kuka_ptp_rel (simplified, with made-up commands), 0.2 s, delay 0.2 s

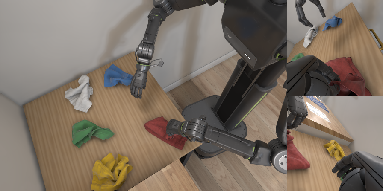R joints 47 48 -67 106 53 -40 10, 518 -103 968, 12 13 -98, 67 72 18, 49, tips 12 8 105, 18 70 106, 3 70 105, -11 71 102, -23 73 92. L joints 25 42 -47 108 54 -59 -13, 445 120 907, -2 3 -100, -53 84 4, 0, tips 11 -42 101, 19 -46 105, 3 -47 106, -10 -40 102, -23 -43 92. Torso joints 842. Base. Camera 627 375 1802, -11 -48 -87, -92 38 -9

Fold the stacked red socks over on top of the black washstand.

R: GRIP(49.7)
L: PTP_REL {A1 2.10, A2 -2.51, A3 -0.98, A4 -1.93, A5 -0.37, A6 -2.28, A7 0.44}
